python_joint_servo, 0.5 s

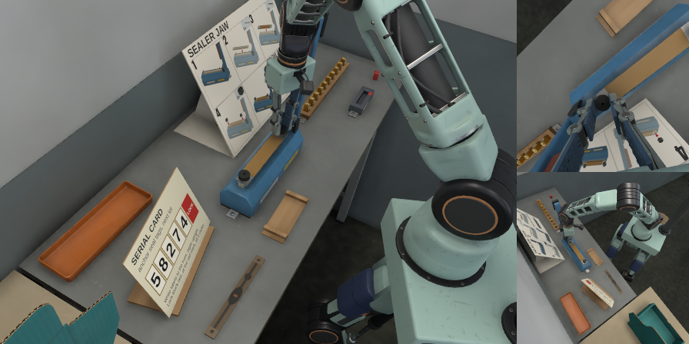R joints 26 41 -39 106 35 46 146, 301 -401 114, 0 0 -100, 76 65 0, 24. Torso joints 386. Base. Camera 359 462 841, -1 -69 -72, -99 -7 8
arm.servo_j([0.456, 0.711, -0.681, 1.842, 0.605, 0.805, 2.547])
arm.gripper.move(0.024)
torso.move(0.386)
base.move(0.000, 0.000, 0.000)

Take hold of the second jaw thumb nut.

arm.servo_j([0.450, 0.710, -0.687, 1.846, 0.604, 0.804, 2.565])
arm.gripper.move(0.034)
